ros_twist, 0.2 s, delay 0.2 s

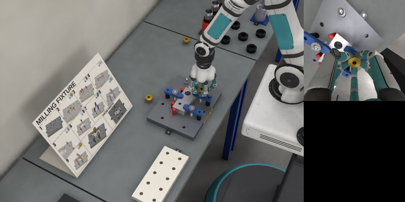R 403 -27 108, 0 0 -100, -95 30 0, 27, tips 0 -22 145, 20 -7 146, 13 17 146, -13 17 146, -20 -6 145. Base. Camera 18 1176 1497, 30 -58 -76, -90 -44 -2

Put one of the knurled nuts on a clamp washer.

twist: {linear: {x: -0.002, y: 0.000, z: -0.003}, angular: {x: -0.01, y: 0.01, z: 0.00}}
gripper: {position: 0.012}
thumb: {thumb_x: 0.000, thumb_y: 0.000, thumb_z: 0.000}
index: {index_x: 0.000, index_y: 0.000, index_z: 0.000}
middle: {middle_x: 0.000, middle_y: 0.000, middle_z: 0.000}
ring: {ring_x: 0.000, ring_y: 0.000, ring_z: 0.000}
little: {little_x: 0.000, little_y: 0.000, little_z: 0.000}
cmd_vel: {linear: {x: 0.000, y: 0.000}, angular: {z: 0.00}}
